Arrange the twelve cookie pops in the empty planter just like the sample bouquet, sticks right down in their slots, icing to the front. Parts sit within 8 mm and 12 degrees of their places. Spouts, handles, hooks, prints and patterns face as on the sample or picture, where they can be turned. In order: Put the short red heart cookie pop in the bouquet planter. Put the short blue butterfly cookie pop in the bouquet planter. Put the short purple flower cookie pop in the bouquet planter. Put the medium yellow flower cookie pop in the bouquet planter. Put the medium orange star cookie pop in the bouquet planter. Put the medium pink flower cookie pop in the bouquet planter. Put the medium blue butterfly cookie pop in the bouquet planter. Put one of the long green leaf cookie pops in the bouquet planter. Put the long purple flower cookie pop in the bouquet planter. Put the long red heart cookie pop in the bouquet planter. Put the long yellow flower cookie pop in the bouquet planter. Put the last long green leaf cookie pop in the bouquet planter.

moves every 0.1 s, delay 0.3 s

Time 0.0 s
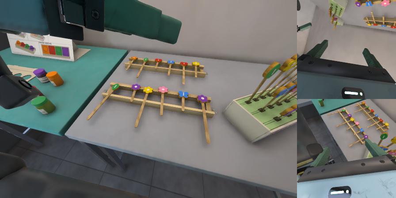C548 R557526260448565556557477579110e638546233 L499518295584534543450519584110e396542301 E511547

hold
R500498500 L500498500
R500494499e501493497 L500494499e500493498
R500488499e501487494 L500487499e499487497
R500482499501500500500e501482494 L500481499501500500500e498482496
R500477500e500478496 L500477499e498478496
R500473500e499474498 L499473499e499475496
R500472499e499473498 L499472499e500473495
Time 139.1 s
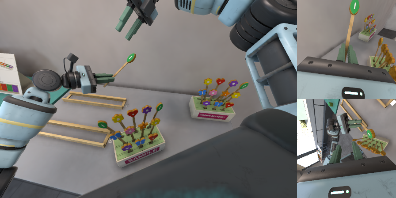C544 R478529355439570462550570551034e565516327 L461571356580528553547527416009e395591262 E479543

R504507505 L495494494
R506512508 L493490492
R506515509 L492487490
R505518508e504505502 L492487490
R502519506 L493489491
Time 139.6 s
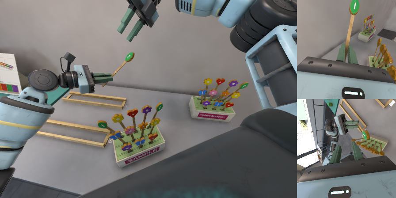C544 R479532357439570462550570551034e566518328 L459569354580527553547527416009e393591261 E479543

R495520500 L495492494
R488522494 L497496497
R487518492
R489512494500500500475
R494507496
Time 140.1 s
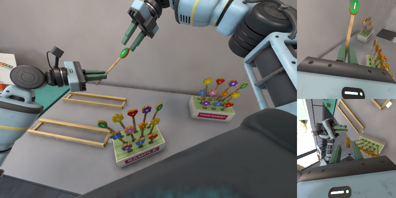C544 R478543358439570462550571551034e568522329 L456564351580528554547527416009e390589259 E479543

hold
hold
L500500500500500500512
hold
hold
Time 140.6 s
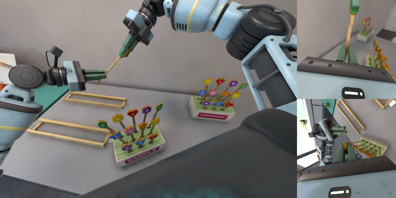C544 R475546356439570462549571551010e568523330 L456564351580527553547527416009e390589259 E479543

hold
R501499501 L499500499500500500511
R503497502 L494500496
R508497504 L486501492
R516504507501498497500 L471507487497497501500
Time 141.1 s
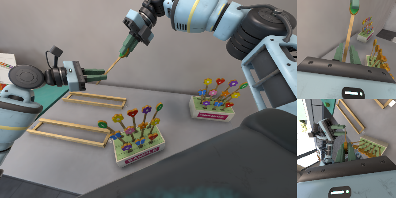C544 R475546356439570462550571551009e568523330 L456564351580527553547527416028e390589259 E479543

R524514509502495494500 L458515483494493502500
R532527510504491489500 L449523480492491503500
R538536512506487485500 L445529479490490504500e472498460
R540540513506485483500 L444531480490489504500
R542541513506485482500 L444531480490489504500
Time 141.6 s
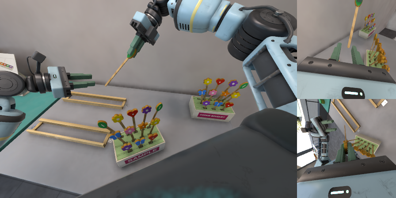C544 R486552360449576460552564557009e569524330 L438570343574534558554522419032e380591247 E479543

R543540513507485482500e497502501 L443532480489489504500
R545538514507485482500 L444532481489489504500
R546535515507484482500 L449530482490490503500
R548532517506485482500 L455526484492491503500
R551525519507485482500 L467518489494493502500
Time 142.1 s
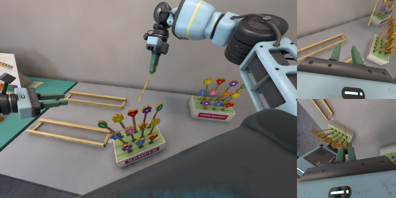C544 R506571366483590461550542576009e568526331 L410585333560549563567512427032e371589229 E479543

R554517521507485482500 L480511494496496502500
R555507522507485482500 L492505497498498501500
R556499522507485482500e509492496 L498502499
R556493520507485482500e513489494
R554490516506485483500e518489493
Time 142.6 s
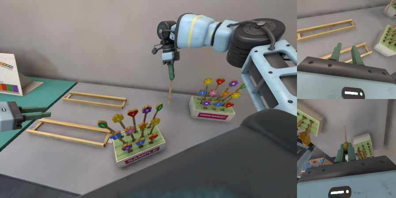C544 R534585376524593473535518592009e569529331 L392596327549559564576507435032e367586218 E479543

R547496509504489488500
R538503502502495494500
R525506498501498497500
R513506497
R504504497
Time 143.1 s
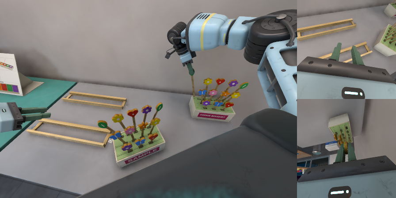C544 R564583384553584492514501599009e581525328 L392596327549559564576507435032e367586217 E479543

R501501499
hold
hold
R499501500
R499503501
R499504501
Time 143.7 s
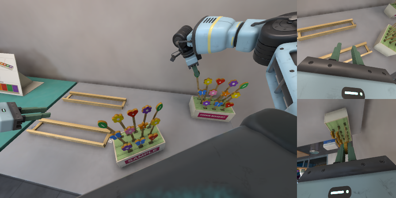C544 R567585383554584493513500599009e584525327 L392596327549559564576507435032e367586217 E479543

R500505501
R501505501
R502505500
R502505500
R502506500
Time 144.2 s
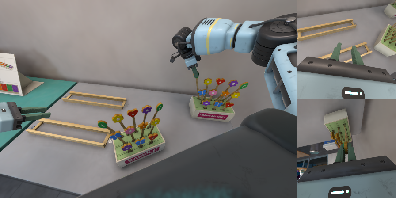C544 R567587384554584493513500599009e584526327 L392596327549559564576507435032e367586217 E479543

R502506499
R502506499
R502505500
R502505500
R502506500
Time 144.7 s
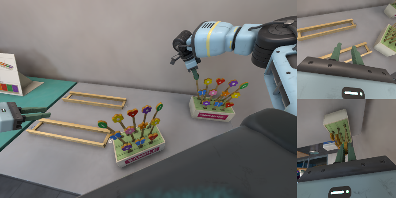C544 R568590383554584493513500599009e584527327 L392596327549559564576507435032e367586217 E479543

R502506499
R502505499
R502505500
R502505500
R502505500
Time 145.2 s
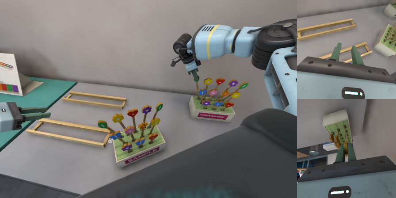C544 R569593383554584493513500599009e586529327 L392596327549559564576507435032e367586217 E479543

R502505500
R502506499
R502506499
R502506500
R502504500
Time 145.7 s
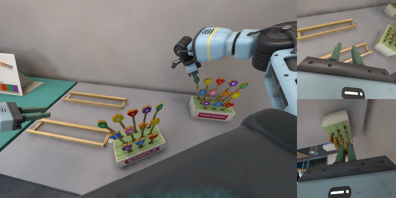C544 R570596383554584493513500599009e586530328 L392596327549559564576507435032e367586217 E479543

R501502500
hold
hold
R500500500500500500525
hold
hold
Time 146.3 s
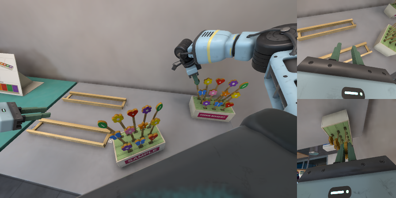C544 R571598383554584493513500599009e587531328 L392596327549559564576507435032e367586217 E479543

hold
R499498500
R496494500
R491487501
R485479501501500500500
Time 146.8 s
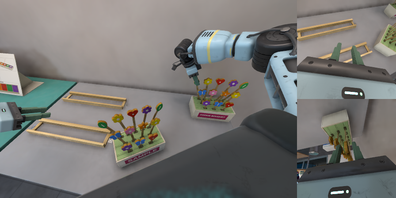C544 R571598383554584493513500599034e587531328 L392596327549559564576507435032e367586217 E479543

R478474498504500500500
R473474493509500499500e493481496
R469478487513500498500
R466481480515500498500
R467485477515500499500
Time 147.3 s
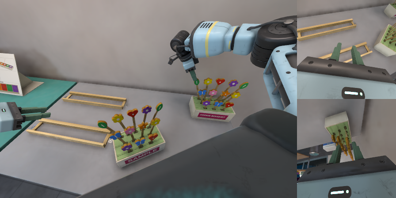C544 R562587382555584498513493599034e583525327 L392596327549559564576507435032e367586217 E479543

R473488480512500499500
R481492486507501499500
R489497492503501500500
R496500496
hold
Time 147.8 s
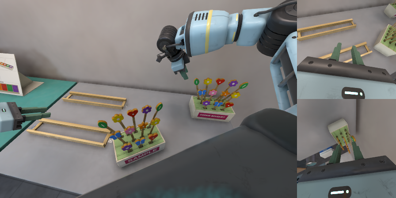C544 R547579373557580518512470595034e582518325 L392596327549559564576507435032e367586218 E479543

hold
R500500500
hold
hold
hold
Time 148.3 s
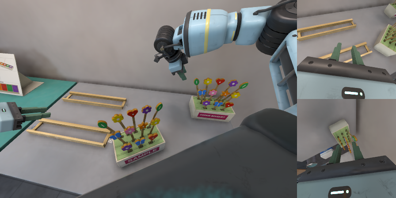C544 R545579371557580518513469594034e580517325 L392596327549559564576507435032e367586218 E479543

hold
hold
hold
hold
hold
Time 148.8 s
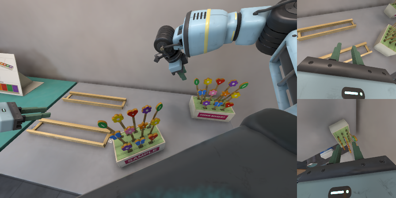C544 R545579371557580518513469594034e580517325 L392596327549559564576507435032e367586218 E479543

done
